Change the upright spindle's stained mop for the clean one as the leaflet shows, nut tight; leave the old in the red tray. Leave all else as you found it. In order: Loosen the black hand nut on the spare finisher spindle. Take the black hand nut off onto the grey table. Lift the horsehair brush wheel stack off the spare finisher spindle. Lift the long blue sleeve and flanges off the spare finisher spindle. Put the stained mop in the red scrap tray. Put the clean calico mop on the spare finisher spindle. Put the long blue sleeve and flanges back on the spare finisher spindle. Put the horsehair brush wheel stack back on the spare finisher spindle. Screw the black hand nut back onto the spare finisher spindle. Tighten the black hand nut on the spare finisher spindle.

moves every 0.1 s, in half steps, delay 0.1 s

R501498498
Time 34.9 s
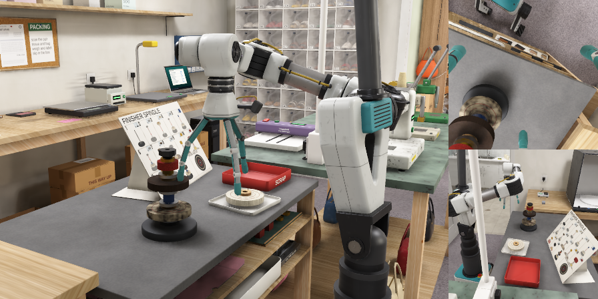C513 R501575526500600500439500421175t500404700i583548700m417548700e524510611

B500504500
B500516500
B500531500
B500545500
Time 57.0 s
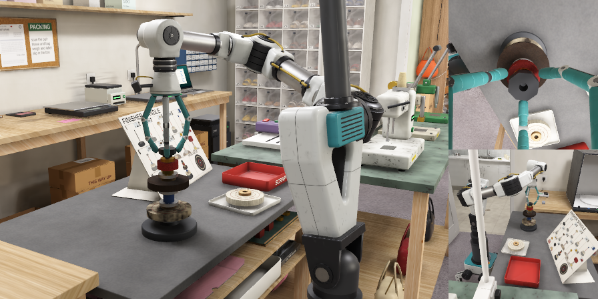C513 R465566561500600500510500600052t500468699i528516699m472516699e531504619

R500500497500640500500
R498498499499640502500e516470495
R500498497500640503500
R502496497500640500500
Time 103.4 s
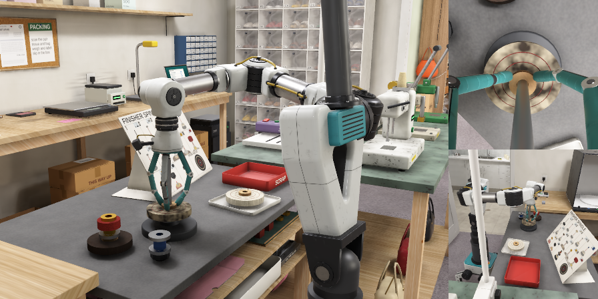C513 R465603562500600500506500600034t500476698i519512698m479512698e528523624

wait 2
R500472497
R500440497
R500394497
R502362497
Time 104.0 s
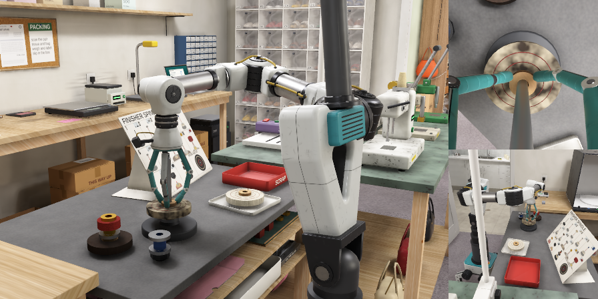C513 R465598562500600500505500600034t500477698i520512698m479512698e529519624

R501342498e517424483
R501336496
R501340496
R503350500
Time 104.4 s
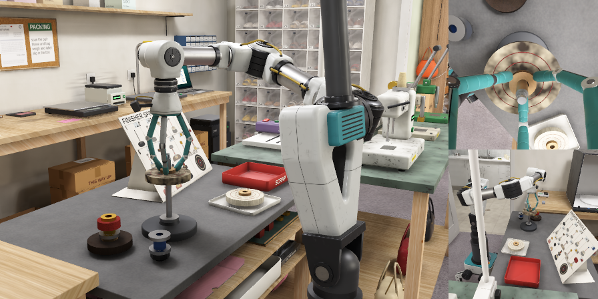C513 R465572562500600500505500600034t500477698i519512698m479512698e531506620

R511382516
R524418538
R545460573e565496540
R563494606m518487493e588518563
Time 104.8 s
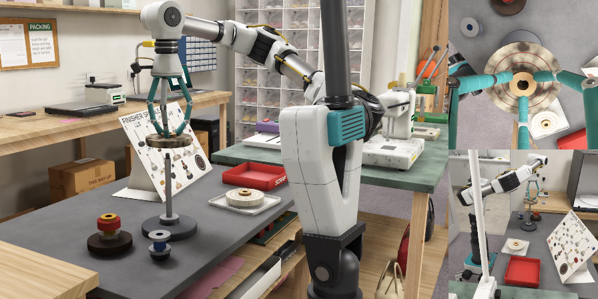C513 R468553566500600500505500600034t500477698i519512698m479512698e537500621

R576520626e607534574
R581536632e615544573
R581546632
R580550631
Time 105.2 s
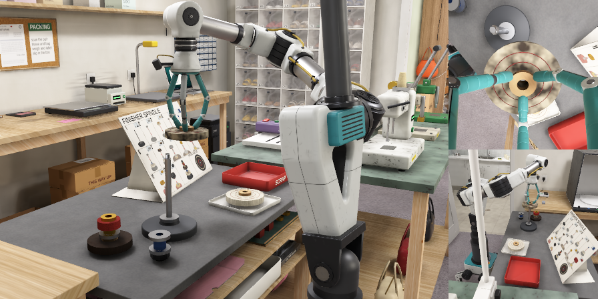C513 R480556587499600500505500600034t500477698i519512698m479512698e556506634

R578552630
R578552630
R578550630e617554530
R580550631e617548520
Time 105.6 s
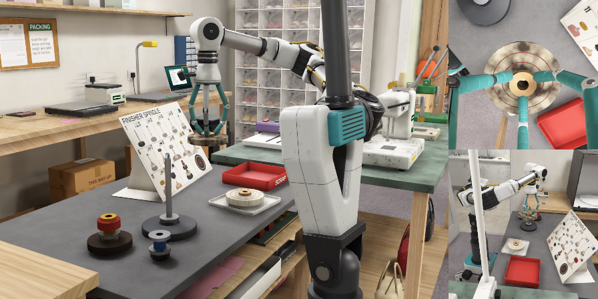C513 R494565611499600500505500600034t500477698i519512698m479512698e577517641

R580550631e615546513
R580552631e605546506
R579550633e596542501
R580550631
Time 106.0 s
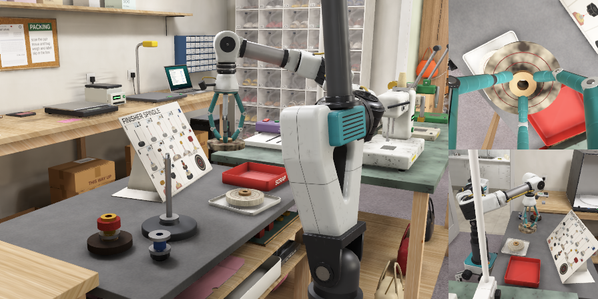C513 R507575634499600499505501600034t500477698i519512698m479512698e595524643

R580550631
R580552631
R578554627
R573554621
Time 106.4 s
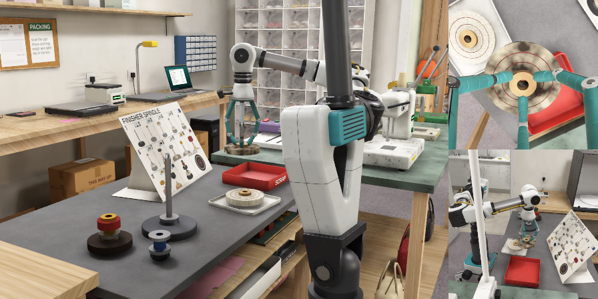C513 R521584657500600499505501600034t500477698i519512698m479512698e608531642

R559550596
R543542569
R525526536
R511510516
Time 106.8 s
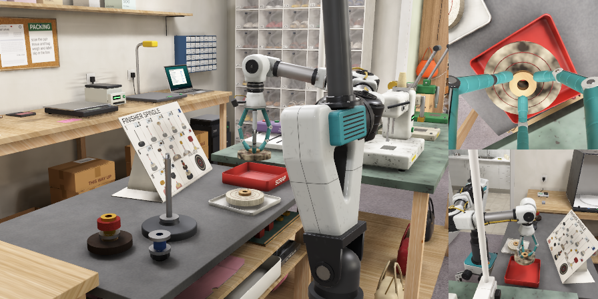C513 R530593673500600499505501600033t500477698i519512698m478510698e613534641

Rt500513496m520491493
hold
hold
hold
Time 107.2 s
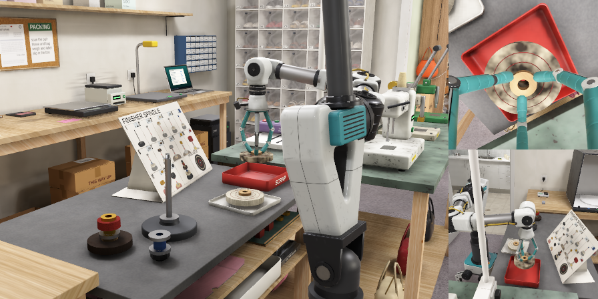C513 R531594675500600500505500600033t500478698i519512698m479511698e613534641

hold
R499494494
hold
Rt500512497i483489494m520491494
hold
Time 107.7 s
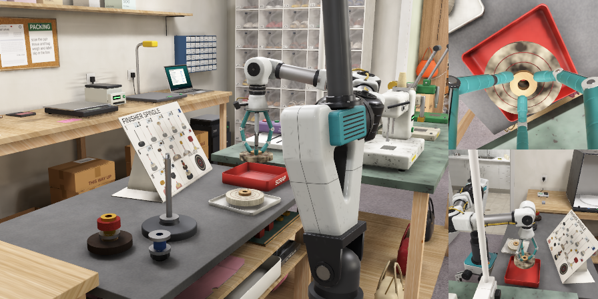C513 R531594674500600500505500600033t500478698i520512698m479511698e613534641

hold
R501518498
R503544500501502498500
R506572502e506514499
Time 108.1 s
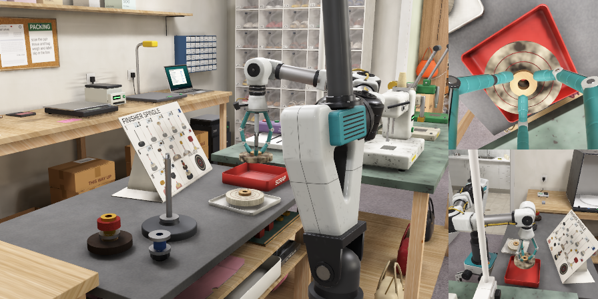C513 R531597675500600500506500600033t500477698i520511699m480511698e613535641

R505582504e506516499
R505576504e506514499
R504558501
R503534500
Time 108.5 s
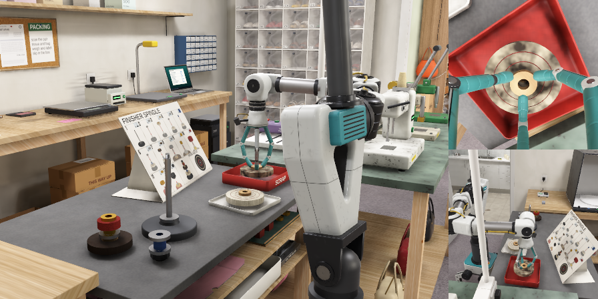C513 R532610676501600500506500600033t500477698i520511699m480511698e614537640

hold
Ri481490494m519491494
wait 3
R501498498
hold
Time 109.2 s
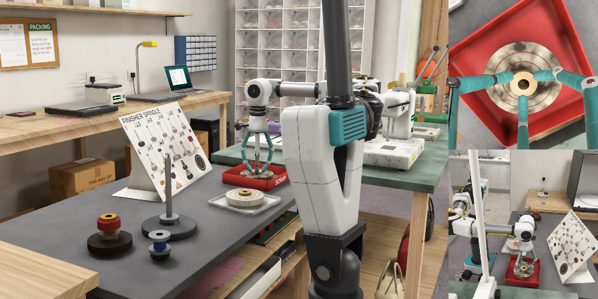C513 R532612676500600500506500600033t500477698i520511699m480511698e614538640

hold
Rt500506499i490495497m510496497
Rt500501500i500500501m500500501
Rt500499500i501501500m499500500
Rt500499500i501501500m499501500
R501500498t500498499i501501499m499501499
Rt500498500i502501500m498502500
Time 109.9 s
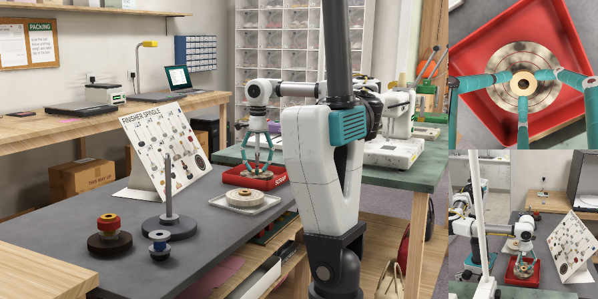C513 R532612676500600500506500600038t500475698i522512699m478512698e614538640

Rt500492500i507505500m494504500
Rt500493501i509506501m494503501
Rt500494501i509506501m495503501
Rt500497501i507505501
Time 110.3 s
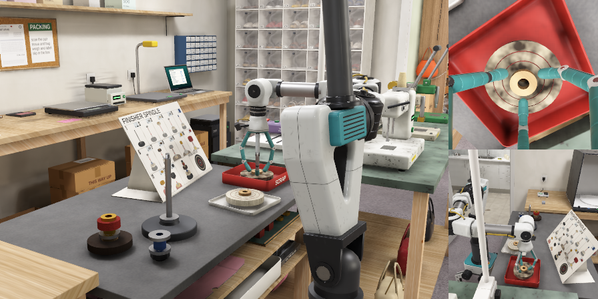C513 R532612676500600500506500600052t500468699i529517699m473516699e614538640

Rt500497501m498501501
Ri503502501m498501501
Ri501501501
Rt500498501i500500501
Rm498501501
Ri499499500m498501500
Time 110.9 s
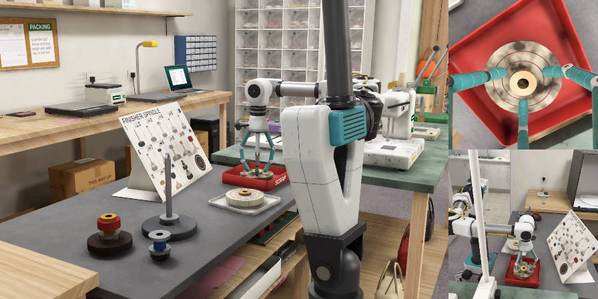C513 R532612676500600500506500600058t500466700i532519700m471517700e614538640

R501498496m498501500
R501478496i498498500
R498458489t500499500
R492448467t500500499i498499500m501500500
R486452438t500501499
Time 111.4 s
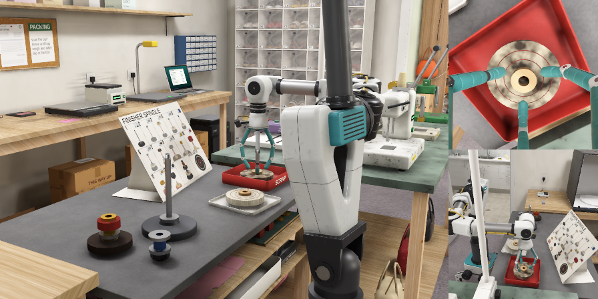C513 R532607674500600500506500600058t500465700i530517700m469518700e615537640

R477466403
R471478377t500501500
R467488359
R466494353
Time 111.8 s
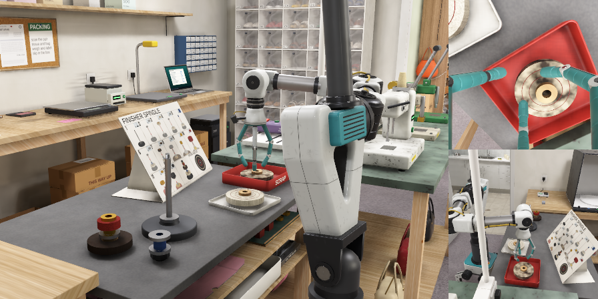C513 R527603656500600501506499600056t500466699i530517700m470518700e615536640

R466498351e475492507
R468502352497500500500e467490508
R467504356e460492510
R471510367e457494511
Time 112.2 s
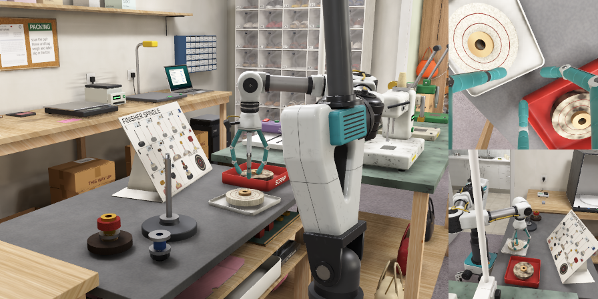C513 R522603631500600501506499600056t500466699i530517700m470518700e609535642

R475514392
R482516420
R493512452
R497506478
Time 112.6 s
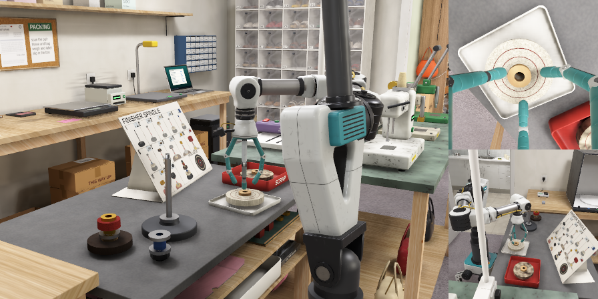C513 R518606616500600501506499600056t500466699i530517700m470518700e602534643

hold
hold
hold
R504500501
R505502504
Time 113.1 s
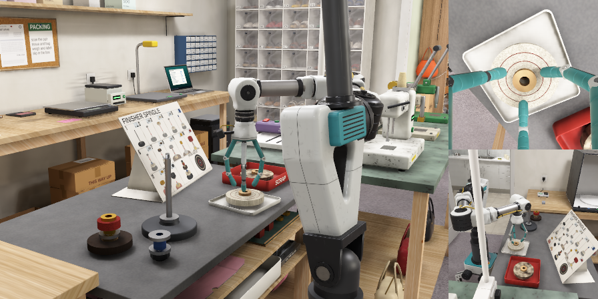C513 R518607615500600500506500600056t500466699i530517700m470518700e602534643

R505512504
R502522501
R501528498
R501526498
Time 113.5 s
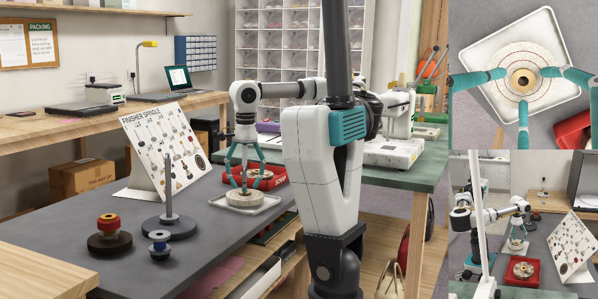C513 R519610616500600500506500600056t500466699i530517700m470518700e603535643

R501518498
hold
hold
R500502497500498500500t500503500i497499500m503498500
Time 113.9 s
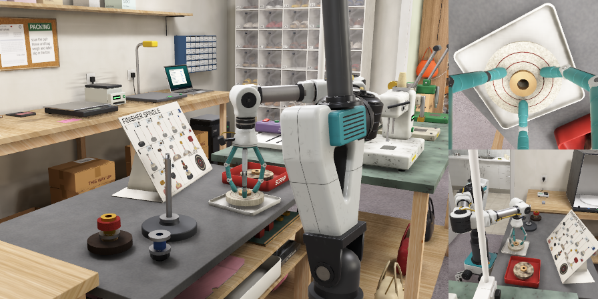C513 R519612616500600500506500600056t500466699i530517700m470517700e603536643

Rt500508500i493496500m508496500
Rt500512500i490494500m511494500
Rt500505500i490494500m510495500
Ri496497500m505497500
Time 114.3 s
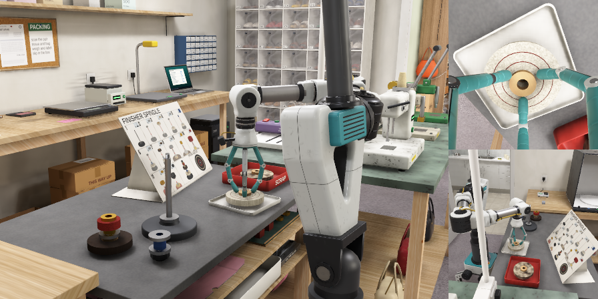C513 R519612616500600500506500600038t500475700i521512699m478513700e603536643

Rt500503499i498499499m503498499
Rt500511497i490495497m511494497
Rt500517495i482491494m519489494
Rt500518495i480489493m521487493
Rt500516495
Ri481488493
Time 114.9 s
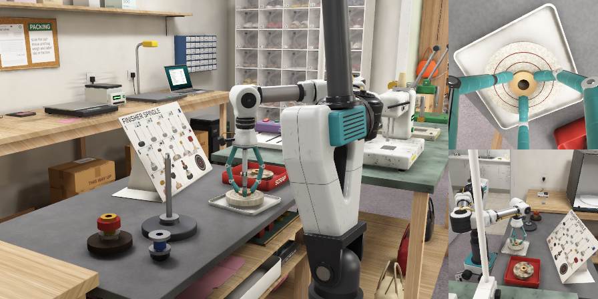C513 R519612616500600500505500600034t500477699i520512699m479512699e603536643

hold
hold
R500472497
R498440493
R488396486
